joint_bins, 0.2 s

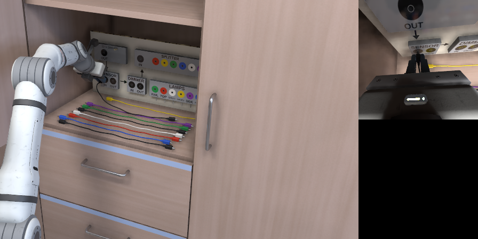R joints -19 32 71 -26 33 36, 807 196 80, 75 0 -67, -1 -100 0, 11. Torso joints 316. Base. Camera -530 -619 655, 85 31 -43, 36 -93 5

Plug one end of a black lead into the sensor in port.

129 132 123 130 129 125 1 128 128 128 128
